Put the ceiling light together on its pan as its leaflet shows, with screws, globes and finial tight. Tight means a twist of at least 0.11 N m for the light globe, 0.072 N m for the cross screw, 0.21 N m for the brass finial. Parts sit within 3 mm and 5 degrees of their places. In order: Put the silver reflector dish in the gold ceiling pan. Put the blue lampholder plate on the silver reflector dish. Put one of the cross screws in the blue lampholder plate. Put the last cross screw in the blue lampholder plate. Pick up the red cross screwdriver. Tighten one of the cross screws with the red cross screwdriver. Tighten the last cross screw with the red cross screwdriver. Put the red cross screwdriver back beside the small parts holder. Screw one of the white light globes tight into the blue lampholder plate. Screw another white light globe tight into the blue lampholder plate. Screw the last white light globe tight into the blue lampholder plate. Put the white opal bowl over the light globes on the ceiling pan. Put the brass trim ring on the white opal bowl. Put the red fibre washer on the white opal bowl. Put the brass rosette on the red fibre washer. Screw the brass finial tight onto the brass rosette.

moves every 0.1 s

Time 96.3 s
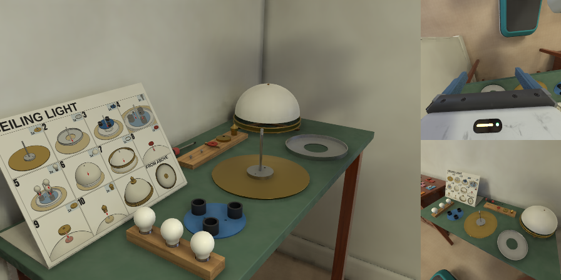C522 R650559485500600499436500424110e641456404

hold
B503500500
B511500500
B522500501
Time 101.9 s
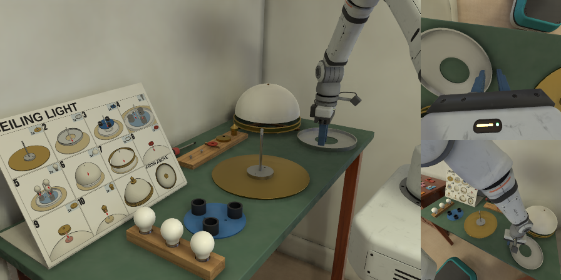C522 R590622537500600500460500409026e598491480

hold
hold
hold
hold
hold
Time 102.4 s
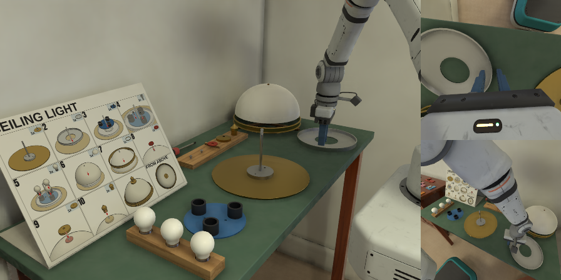C522 R590622537500600500459500409026e598491480

R500507500500500500491
R500514500500500500487
R500515500
R500511500
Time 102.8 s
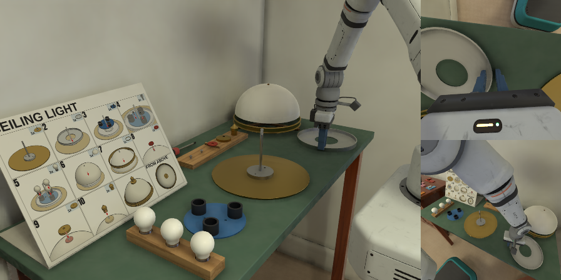C522 R590627537500600500460500409016e598494482

R500505500
hold
hold
R500500499500500500487
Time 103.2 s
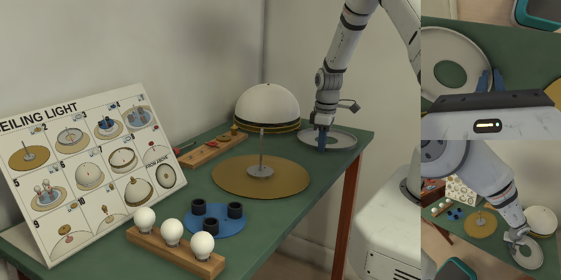C522 R590628537500600500460500409013e598495483

hold
hold
hold
hold
hold
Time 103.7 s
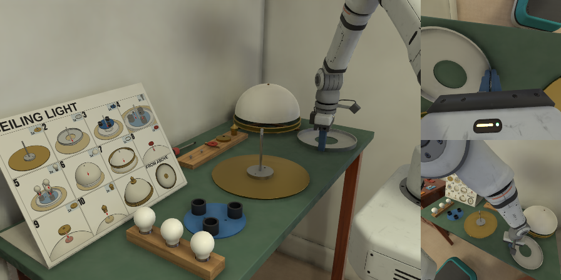C522 R590628537500600500460500409002e598495482

R500493500
R500485500
R499472499
R497461496500499500500
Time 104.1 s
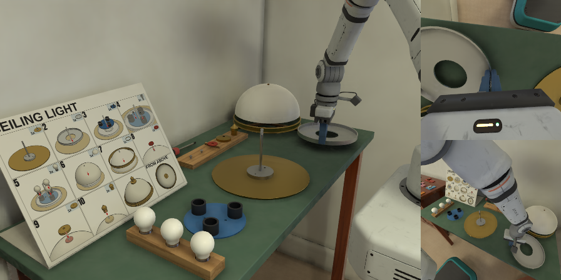C522 R590622537500600500459500409002e598491480

R491459486500495500500
R484464476500492500500
R477469467501489500500
R472471460500487500500
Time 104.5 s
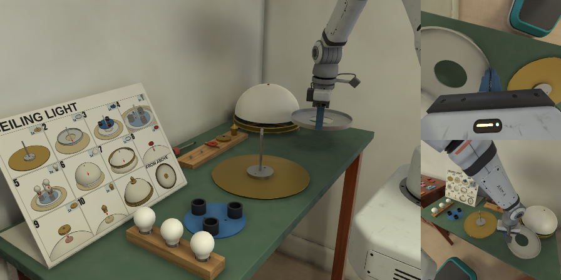C522 R582605525500600501472500404002e596478467

R469473456500485499500
R468475454500484500500
R468476453500484500500
R468475453500485500500
